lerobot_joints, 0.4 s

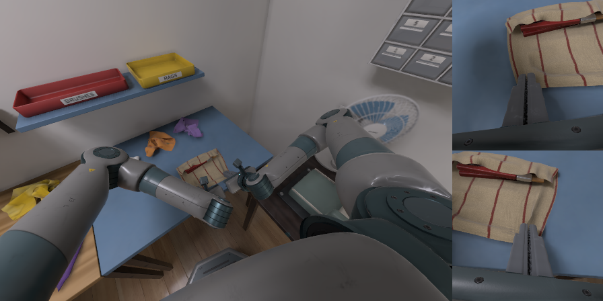R joints 67 48 -119 141 -4 -82 101, 484 -182 26, 71 15 -69, 21 -98 0, 2. L joints 73 -3 -119 122 32 -115 142, 454 -32 28, 71 14 -69, 20 -98 0, 2. Torso joints 708. Base. Head -23 49. Camera 127 -32 649, 60 -25 -76, -38 -92 0
{"right_j1.pos": 67.5, "right_j2.pos": 47.6, "right_j3.pos": -119.4, "right_j4.pos": 140.9, "right_j5.pos": -4.1, "right_j6.pos": -81.7, "right_j7.pos": 101.2, "right_grip.pos": 2, "left_j1.pos": 72.6, "left_j2.pos": -3.2, "left_j3.pos": -119.4, "left_j4.pos": 122.4, "left_j5.pos": 32.3, "left_j6.pos": -114.9, "left_j7.pos": 142.4, "left_grip.pos": 1, "t1.pos": 707.6, "forward.pos": 0.0, "left.pos": 0.0, "turn_left.pos": 0.0, "pan.pos": -22.6, "tilt.pos": 49.2}

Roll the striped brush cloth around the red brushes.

{"right_j1.pos": 73.3, "right_j2.pos": 47.9, "right_j3.pos": -116.8, "right_j4.pos": 143.0, "right_j5.pos": 5.9, "right_j6.pos": -81.4, "right_j7.pos": 99.0, "right_grip.pos": 0, "left_j1.pos": 79.2, "left_j2.pos": -2.1, "left_j3.pos": -117.0, "left_j4.pos": 124.9, "left_j5.pos": 39.6, "left_j6.pos": -111.1, "left_j7.pos": 142.9, "left_grip.pos": 0, "t1.pos": 707.8, "forward.pos": 0.0, "left.pos": 0.0, "turn_left.pos": 0.0, "pan.pos": -22.6, "tilt.pos": 49.2}
